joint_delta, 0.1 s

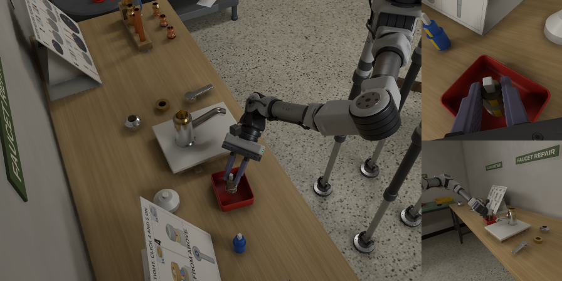R joints -49 95 122 121 152 88 -127, 762 74 63, 64 50 -58, 62 -79 1, 23. Torso joints 665. Base. Camera 1055 677 1068, -23 -59 -78, -91 41 -4

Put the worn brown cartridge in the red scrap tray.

R501499502499502501499523 B500500500
